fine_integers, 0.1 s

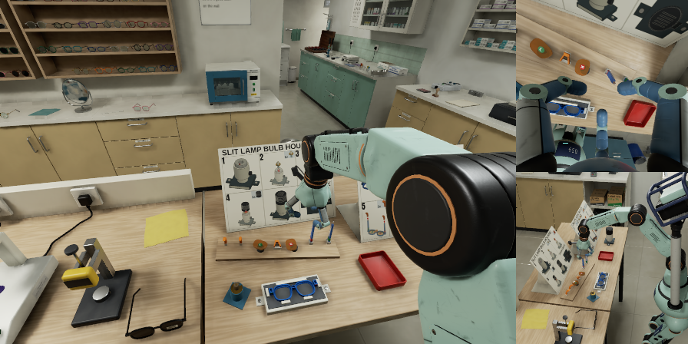R 586 105 149, 14 -2 -99, 2 -100 2, 48, tips 0 -32 133, 28 16 133, -28 16 133. Base. Camera 61 217 659, 83 6 -56, 8 -100 0
58580,10496,14900,31103,325,2243,4849,0,-3200,13309,2795,1629,13299,-2798,1630,13296,0,0,0

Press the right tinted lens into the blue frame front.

59423,11419,12604,31288,322,862,4942,0,-3206,13307,2827,1636,13288,-2830,1637,13286,0,-2,0
